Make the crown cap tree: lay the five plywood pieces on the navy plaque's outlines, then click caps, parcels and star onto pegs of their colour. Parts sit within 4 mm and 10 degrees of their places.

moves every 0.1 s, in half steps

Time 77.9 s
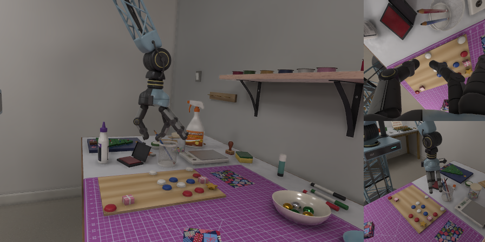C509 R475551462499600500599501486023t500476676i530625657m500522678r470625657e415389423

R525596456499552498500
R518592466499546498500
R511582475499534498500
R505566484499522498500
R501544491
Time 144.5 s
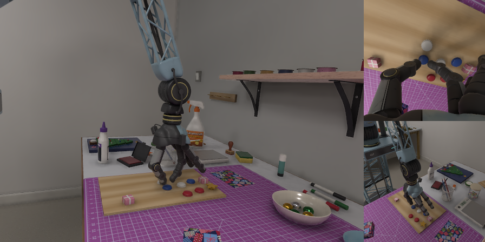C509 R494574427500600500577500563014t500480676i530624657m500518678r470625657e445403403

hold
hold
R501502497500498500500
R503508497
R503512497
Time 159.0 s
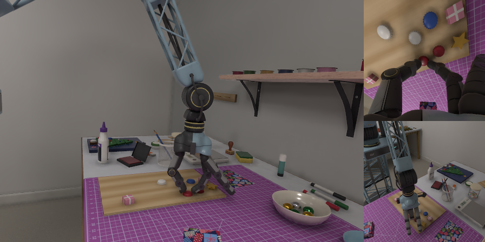C509 R511577417500600500600500497012t500481676i530621660m500517678r470624658e450410405

Rt500499500r500501499
hold
Ri500503497r500502498
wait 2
Rt500501500i500505496m500499500
Rt500504500m500496500
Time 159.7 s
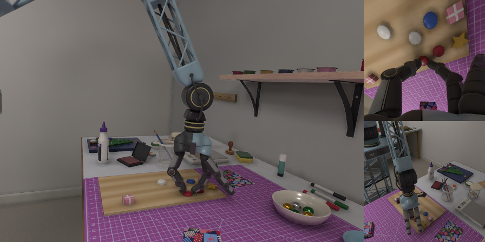C509 R511577417500600500600500497013t500481676i530621660m500517678r470623659e450410405

Rt500505500m500495500
Rm500495500
Rt500505500m500494500
Rt500505500m500494500
Rt500500499m500494500
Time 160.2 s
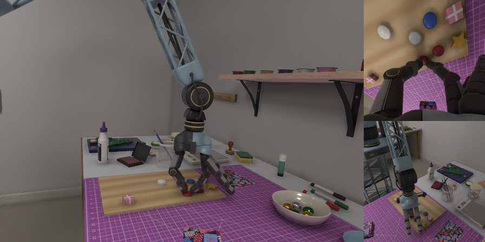C509 R511576417500600500600500497005t500484677i530625657m500513679r470623659e450410405

Rt500502499m500496498r500502498
Rt500505498i500498502m500492496r500501499
Rt500508497i500494505m500489495r500497503
Rt500508497i500493506r500494505
R498496501t500509497i500492506m500487495r500492506
R498488501i500492506m500486494r500492506
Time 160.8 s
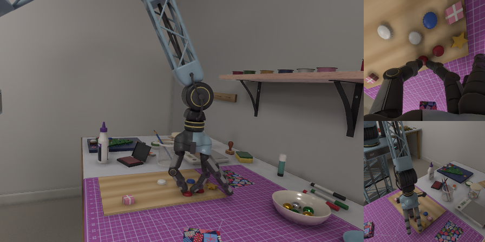C509 R511576417500600500600500497005t500484676i530618662m500513679r470617664e450410405

R496476506i500492506r500492506
R492464509t500509496i500492505r500492505
R485452520i500492505r500493505
R478440530500498500500i500492505r500496502
R469432546500496500500i500492505r500496502
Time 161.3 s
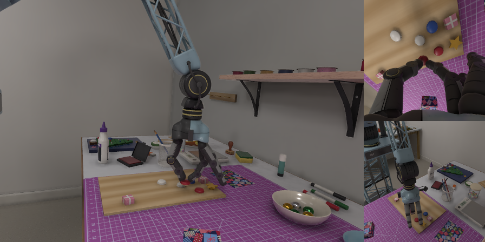C509 R508566421500600500600500497005t500484676i530606670m500513679r470607671e443403405

R460426558500492500500i500492505r500500499
R451426569500492500500
R446426579500490500500
R440432585501490502500
R439438590501490502500
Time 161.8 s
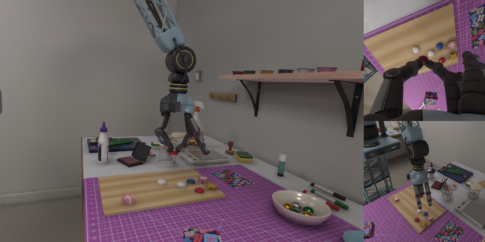C509 R497550436501600500600499504005t500484676i530599675m500513679r470601675e427391410

R437446590501490502500
R434452594500490500500
R433458596500492500500
R434464598499492503500
R432470599499490503500
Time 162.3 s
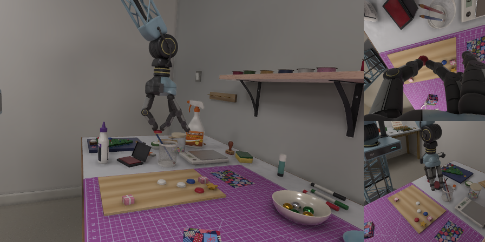C509 R481537459501600500599499512005t500484676i530598675m500513679r470601674e412385417

R432478599500490500500
R430482599502490499500
R428488600501490502500
R428496600501490502500
R426502601500490500500
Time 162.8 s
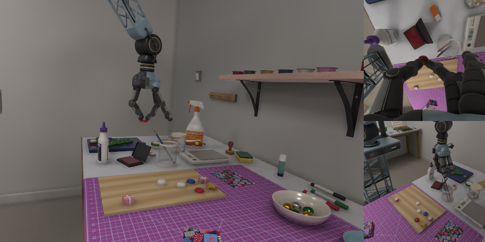C509 R463532484500600500598500520005t500484676i530598675m500513679r470601674e403385425

R428508600502492499500
R427512598500492500500
R427520596501490502500
R426528594501490502500
R425534592502490499500
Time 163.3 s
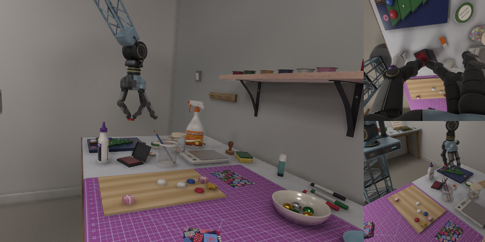C509 R443536511500600499596501529005t500484676i530598675m500513679r470601674e397390438

R429540591502490499500
R426548588502490499500
R429554585502492499500
R430560580502490499500
R431566578500490500500
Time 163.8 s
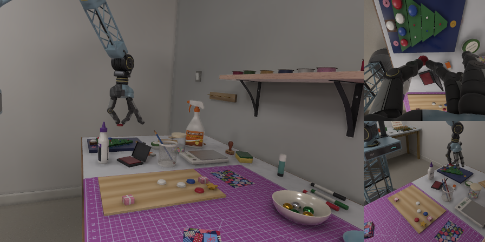C509 R426547531500600500594500535005t500484676i530598675m500513679r470601674e392401454

R439572569500490500500
R444572561502492499500
R454564547
R465554533503496501500
R479540520
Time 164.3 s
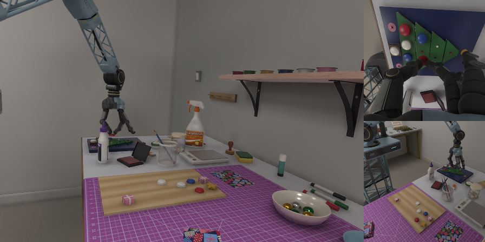C509 R411565547500600499591500542005t500484676i530598675m500513679r470601674e388415468

R489526510
R496510506
hold
R500500500
hold
hold
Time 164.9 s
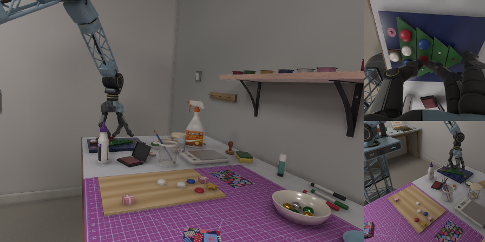C509 R410569548500600500591500543005t500484676i530598675m500513679r470601674e387418470

R500504500
R500508500
R500510500
R500508500
R500508500
